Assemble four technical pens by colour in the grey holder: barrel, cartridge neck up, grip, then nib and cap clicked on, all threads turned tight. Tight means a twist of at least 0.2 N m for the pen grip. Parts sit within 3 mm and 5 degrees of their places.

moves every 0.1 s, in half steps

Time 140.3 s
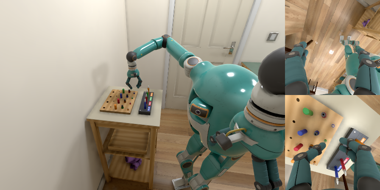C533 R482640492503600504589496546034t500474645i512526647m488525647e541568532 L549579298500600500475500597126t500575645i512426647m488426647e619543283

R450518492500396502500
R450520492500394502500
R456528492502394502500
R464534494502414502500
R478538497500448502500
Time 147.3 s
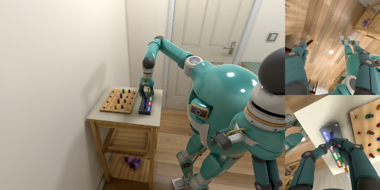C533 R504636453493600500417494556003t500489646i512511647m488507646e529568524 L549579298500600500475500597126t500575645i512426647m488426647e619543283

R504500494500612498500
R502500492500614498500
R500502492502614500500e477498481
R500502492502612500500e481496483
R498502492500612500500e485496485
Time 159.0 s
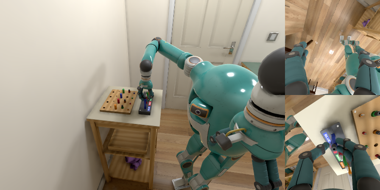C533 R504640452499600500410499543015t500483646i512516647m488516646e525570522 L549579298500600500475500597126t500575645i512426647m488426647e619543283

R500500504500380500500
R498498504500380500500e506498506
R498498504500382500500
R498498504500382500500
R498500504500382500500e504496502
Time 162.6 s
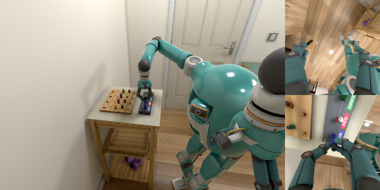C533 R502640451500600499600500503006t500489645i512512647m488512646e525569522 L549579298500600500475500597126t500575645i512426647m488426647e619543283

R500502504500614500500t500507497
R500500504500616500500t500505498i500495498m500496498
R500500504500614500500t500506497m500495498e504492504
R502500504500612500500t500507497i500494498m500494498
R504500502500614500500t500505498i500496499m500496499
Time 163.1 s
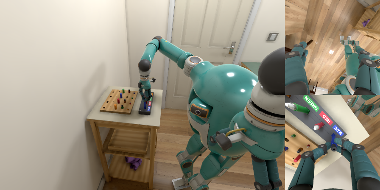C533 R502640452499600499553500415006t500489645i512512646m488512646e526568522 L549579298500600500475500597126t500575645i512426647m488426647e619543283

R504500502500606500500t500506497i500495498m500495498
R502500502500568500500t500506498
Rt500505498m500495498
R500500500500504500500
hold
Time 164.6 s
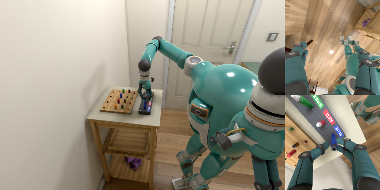C533 R502639452499600499580500440018t500482646i512517647m488517646e526569522 L549579298500600500475500597126t500575645i512426647m488426647e619542283

R498500496500390500500
R500500498500390500500e496498496
R500500496500390500500
R502500496500390500500
R502502498500390500500
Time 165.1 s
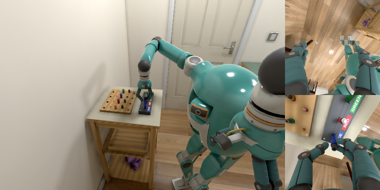C533 R502640451500600500593500536018t500482646i512517647m488517646e525569521 L549579298500600500475500597126t500575645i512426647m488426647e619543283

R502500498500390500500
R504500498500390500500e498498498
R504500498500392500500
R504500498500392500500
R504500500500392500500
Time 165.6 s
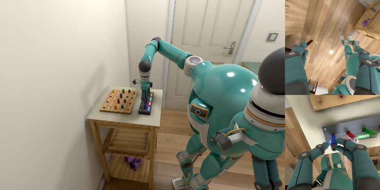C533 R503640451500600500519500598018t500482646i512517647m488517646e524570521 L549579298500600500475500597126t500575645i512426647m488426647e619542283

R504500500500390500500
R502500502500390496500e498498498
R502502502502392490500
R500500500513396483500
R500502498523398477500
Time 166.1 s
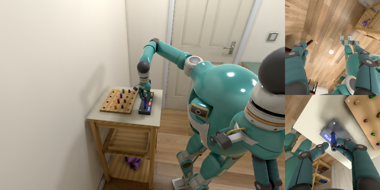C533 R503640451506599509428498570018t500482646i512517647m488517646e521571519 L549579298500600500475500597126t500575645i512426647m488426647e619542283

R498502496531400475500e435512431
R500504496537400482500
R502502496539398490500
R506502496538404496500e455490424
R504502498528432499500e473468439
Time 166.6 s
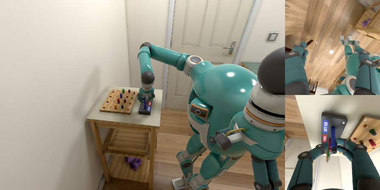C533 R504640451493589545401499487018t500482646i512517647m488517646e506573499 L549579298500600500475500597126t500575645i512426647m488426647e619542283

R502500498516462501500e488468463
R500500500506484500500
R500500502502494502500
hold
R500500500500498500500
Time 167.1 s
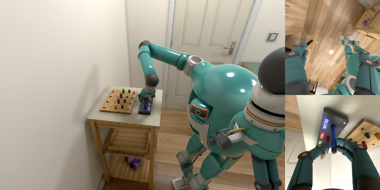C533 R504640452486587548403499475018t500482646i512517647m488517646e504569495 L549579298500600500475500597126t500575645i512426647m488426647e619543283

R500500498
hold
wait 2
R500500500500504500500t500506500i500495500m500495500
R500500500500506500500
R498500500500512500500t500506500i500495500
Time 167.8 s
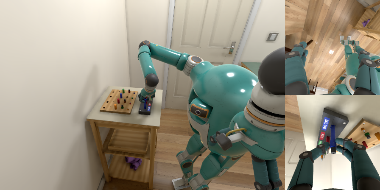C533 R504640451487587548403499476012t500485646i512515647m488514647e504569494 L549579298500600500475500597126t500575645i512426647m488426647e619543283

R498500500500520500500t500501500m500495500
R498500498500534500500t500508497i500494498m500495498
R496502498500552500500t500522488i500483492m500484492
R494502500500578500500t500534477i500474486m500475486e502500504
R494502502500600500500t500536474i500472484m500472484
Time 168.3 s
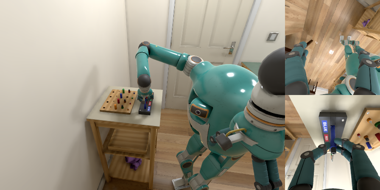C533 R503640451508587549402499518006t500489645i512512646m488511646e503570494 L549579298500600500475500597126t500575645i512426647m488426647e619543283

R494500502500608500500t500534476i500471484
R496502504500612498500t500533478
R496500506500612500500e524500543
R496500506500610500500
R498500506500610498500
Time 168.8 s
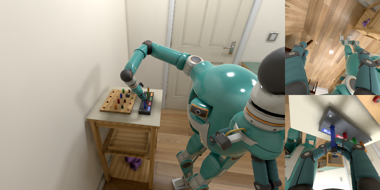C533 R502640451545587518464499593005t500490644i512513646m488511646e509571504 L549579298500600500475500597126t500575645i512426647m488426647e619542283

R498502508498612498500
R500502508498612500500e561490569
R502500508500610500500
R502500506498610500500
R502500506498606500500
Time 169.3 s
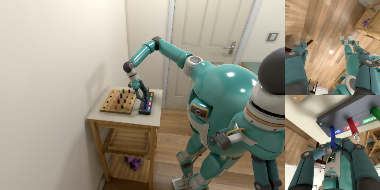C533 R502641452539587469562500578005t500490644i512513646m488511646e527569523 L549579298500600500475500597126t500575645i512426647m488426647e619543283

R504500504498590498500
R504500504498574500500
R502500504498560500500
R502500504498552500500
R502500502498542500500
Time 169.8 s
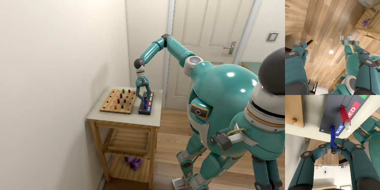C533 R502641452512587451597500524005t500489644i512512646m488510645e543567532 L549579298500600500475500597126t500575645i512426647m488426647e619543283

R502500502498532500500
R500500502498518500500
R500500502498508500500
hold
hold
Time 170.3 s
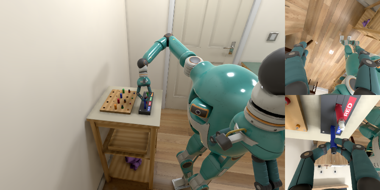C533 R502641452505586450599500510005t500489645i512512646m488510646e547566533 L549579298500600500475500597126t500575645i512426647m488426647e619543283

R500500502498516500500
R500500502498530500500
R502498502498534502500
R502498500498532502500
R500498498498520500500
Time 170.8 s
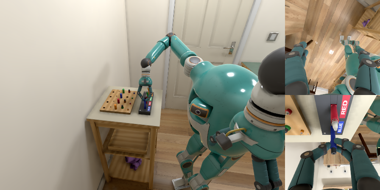C533 R502641453494586450599500489006t500489645i512512646m488511646e552565535 L549579298500600500475500597126t500575645i512426647m488426647e619543283

R498498498
hold
R498498498498502502500
hold
hold
R498500498t500527485i500478490m500478489
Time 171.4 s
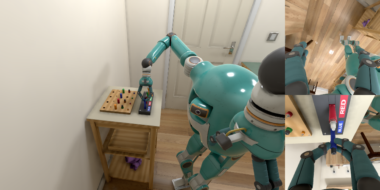C533 R502641453493587450599500486006t500489645i512512646m488512646e552565535 L549579298500600500475500597126t500575645i512426647m488426647e619543283

Rt500510496i500492497m500492497
Rt500499500i500501500m500501500
R498502498t500498500i500502500m500502500
R498502500500502500500t500497499i500504500m500502499
R500500500t500496499i500505500m500503499
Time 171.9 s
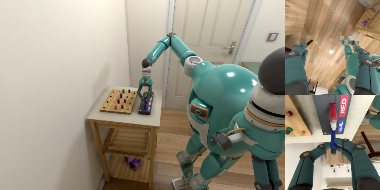C533 R502641452493586450599500485011t500486645i512513645m488515646e552565535 L549579298500600500475500597126t500575645i512426647m488426647e619543283

R500486500t500487500i500514501m500511500
R500470500i500511501
R500456502t500492501
R496452510500496502500m500503500
R480468533502478508500i500501500
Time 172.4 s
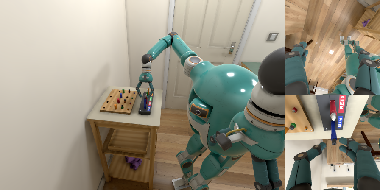C533 R502632453492586450599501486034t500474645i512525646m488525646e555564536 L549579298500600500475500597126t500575645i512426647m488426647e619543283

R465490558505456514500
R456510576509440518500
R452518584513430521500
R452522586517426523500
R452522586521426523500
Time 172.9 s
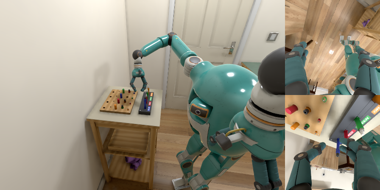C533 R491634473503590457591516539035t500474646i512526646m488525646e552565535 L549579298500600500475500597126t500575645i512426647m488426647e619543283

R452522584525428521500
R452522584529430521500
R452524582533430520500
R454524580535432518500
R459532574537436518500e478502489
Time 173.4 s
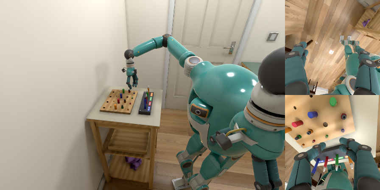C533 R478640496505599486544510589035t500474646i512526646m488525646e543567532 L549579298500600500475500597126t500575645i512426647m488426647e619543283

R465540566535442516500e482500491
R476542541524462511500
R489542522512482507500
R498526508
R500510500
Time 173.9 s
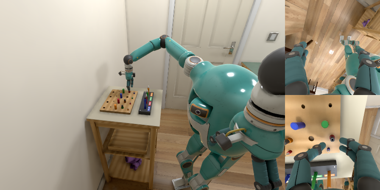C533 R472650507497600505516496599035t500474646i512526646m488525646e539568531 L549579298500600500475500597126t500575645i512426647m488426647e619543283

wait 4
R500500500
hold
hold
R500508500502500498500t500505500i500495500m500495500
R500518500
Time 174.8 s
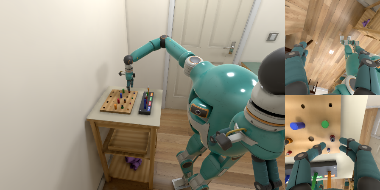C533 R472651507498600505516495599033t500475646i512525646m488525646e539568530 L549579298500600500475500597126t500575645i512426647m488426647e619542283

R500524500t500505500
R500526500t500505500i500495500m500495500
R500518500t500505500i500495500m500496500
R500510500t500505500m500496500
Rt500505500i500495500m500495500
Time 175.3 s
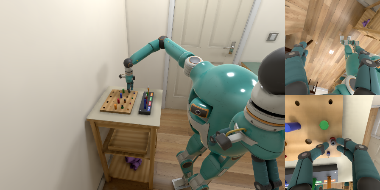C533 R472656507498600506516495599018t500483646i512517646m488518646e537569530 L549579298500600500475500597126t500575645i512426647m488426647e619542283

Rt500505500i500495500
Rt500505500i500495500m500495500
Rt500505500i500495500m500495500
Rt500505500i500495500m500495500
Rt500500499i500500499m500495500
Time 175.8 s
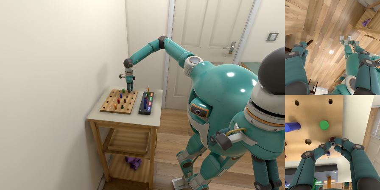C533 R472656507498600506516495599006t500489646i512513647m488511647e537569530 L549579298500600500475500597126t500575645i512426647m488426647e619542283

Rt500499499i500500499m500495500
Rm500495500
R500492500t500502500i500499500m500500499
R500482500t500503499i500498499m500500499
R500470500500498500500
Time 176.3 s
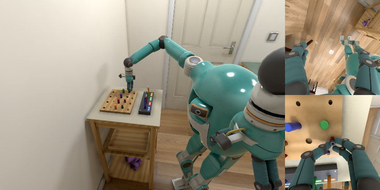C533 R472655507498600506516495599004t500489645i512513647m488507646e538569530 L549579298500600500475500597126t500575645i512426647m488426647e619543283

R502462496500490500500i500497499
R513448485500454500500t500501500
R525438469498416500500
R536440456498398500500
R544454448500396498500
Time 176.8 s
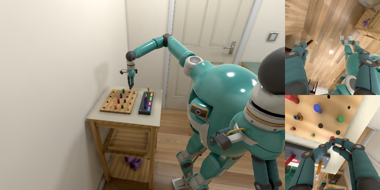C533 R477641501495600504465495593004t500489645i512513646m488507646e545566533 L549579298500600500475500597126t500575645i512426647m488426647e619542283

R549462442500392498500
R551468440498392500500
R551468438498392500500
R551470436500394500500
R551470436500394498500
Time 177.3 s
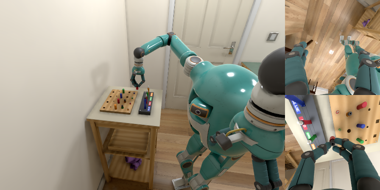C533 R491632484493600498402493521004t500489645i512513646m488507646e551564534 L549579298500600500475500597126t500575645i512426647m488426647e619542283

R551470438500394498500
R551474438498394500500
R549484440498402500500
R536504458500438498500
R519520479500476498500
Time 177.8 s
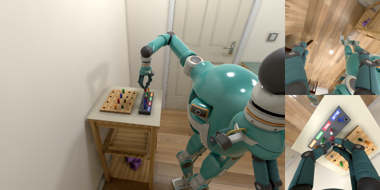C533 R504627469496600495420494440004t500489645i512513646m488507646e549563533 L549579298500600500475500597126t500575645i512426647m488426647e619542283

R506518492
R500508498
R500502500
R500500500500500500500
R500500500
hold
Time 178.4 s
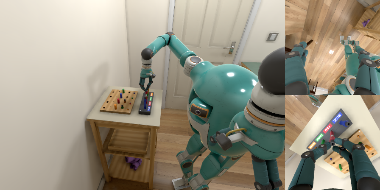C533 R505630468497600494422494438004t500489645i512513646m488507646e548564533 L549579298500600500475500597126t500575645i512426647m488426647e619542283

hold
R500508500
R500516500
R500522500
R500522500
R500522502
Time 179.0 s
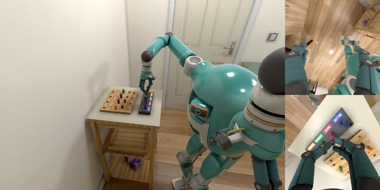C533 R505634468497600494422494438004t500489645i512513646m488507646e547564533 L549579298500600500475500597126t500575645i512426647m488426647e619543283

R500518500500502500500
R500510500500518500500
R502504500500542500500
R504502500500574500500
R508502500500598500500
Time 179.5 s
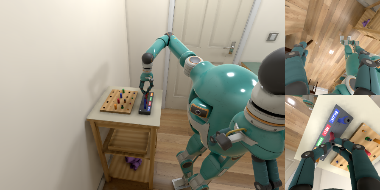C533 R505636468496600495407494465004t500489645i512513646m488507646e547564533 L549579298500600500475500597126t500575645i512426647m488426647e619542283

R508500498500610500500t500502499i500499500
R506500496500612500500
R506502496500614500500
R504500494500614500500
R504500492500614500500
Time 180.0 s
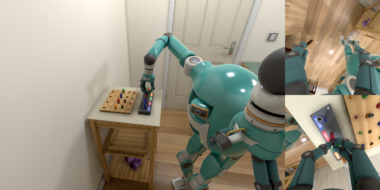C533 R507636468493600501422494562003t500490645i512513647m488507646e545565532 L549579298500600500475500597126t500575645i512426647m488426647e619542283

R502502492500614500500
R500502492500614500500
R500500492500614500500e480498491
R498500494500614500500
R496500494500614500500
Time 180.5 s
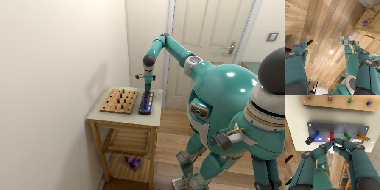C533 R507636466497600506514495599003t500490645i512513647m488507646e539565530 L549579298500600500475500597126t500575645i512426647m488426647e619542283

R494502494500614500500
R494500496500614500500
R494502498500614500500
R492502498500614500500
R492500500500614500500
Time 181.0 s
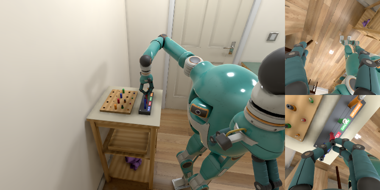C533 R505636465503600504593495536003t500490645i512513647m488507646e536566528 L549579298500600500475500597126t500575645i512426647m488426647e619542283

R492500502500612500500e506494502
R492502504500614500500e510492504
R494500504500614500500
R496502506500612500500
R496502508500612500500
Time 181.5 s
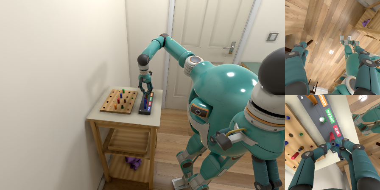C533 R504636465506600499578495437003t500490645i512513647m488507646e538566529 L549579298500600500475500597126t500575645i512426647m488426647e619542283

R498500508500612500500
R500500508500614500500
R500502508500614500500
R502502508500606500500
R502500504500566500500
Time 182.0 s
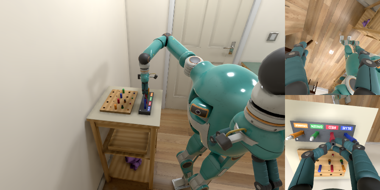C533 R503636467502600494487494401003t500490645i512513647m488507646e543565532 L549579298500600500475500597126t500575645i512426647m488426647e619542283

R500500502500524500500
hold
hold
R500500500500502500500t500501500
R500500500500504500500t500501500i500499500
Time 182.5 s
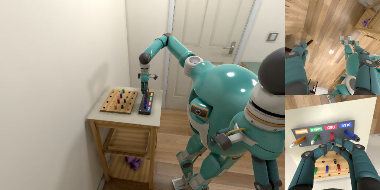C533 R503636467501600494476494403003t500490645i512513647m488507646e544565532 L549579298500600500475500597126t500575645i512426647m488426647e619542283

R500500500500494500500t500499500i500501500m500501500
R500500500500476500500t500498500i500502500m500503500
R500502496502436502500t500496500i500504500m500504500
R500500494504402504500t500495500i500505500m500505500
R502500496504386504500t500493500i500505500m500508501
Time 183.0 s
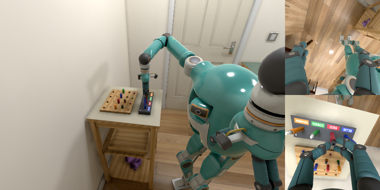C533 R503636467502600496518496402010t500486645i512517647m488510646e542565531 L549579298500600500475500597126t500575645i512426647m488426647e619542283

R504500498504384504500i500502500m500508501
R504502498502382504500
R502502498502382506500
R500504498500382504500e500496498
R500504496500382500500
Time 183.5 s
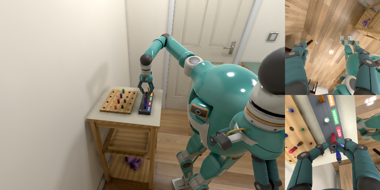C533 R504637466500600499596500471021t500481645i512519647m488518647e541566531 L549579298500600500475500597126t500575645i512426647m488426647e619542283

R500504496500382500500
R502506498500382500500
R502506498500382500500
R504506496500382500500
R504504496500382500500
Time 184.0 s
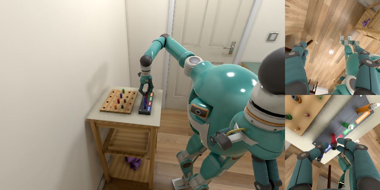C533 R505638466500600500571500571021t500481645i512519647m488518647e539566530 L549579298500600500475500597126t500575645i512426647m488426647e619542283

R504504498500380500500
R504504500500382500500e502496500
R504504500498382500500
R502502502498382500500
R504504504500382500500
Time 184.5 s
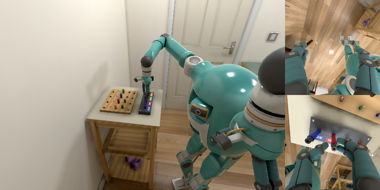C533 R506639466500600500469500595021t500481645i512519647m488518647e540566530 L549579298500600500475500597126t500575645i512426647m488426647e619542283

R504502502500382502500
R502500502500382500500
R500500504500382500500
R500500506500382500500
R500500506500382500500
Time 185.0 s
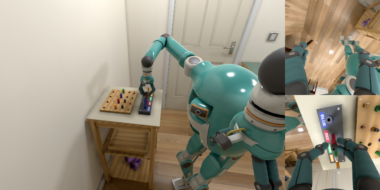C533 R506639467499600500401499516021t500481645i512519647m488518647e541566531 L549579298500600500475500597126t500575645i512426647m488426647e619542283

R500500504500382500500
R498500502500382500500
R498500502500390502500
R498500502500430500500
R500500502500474500500
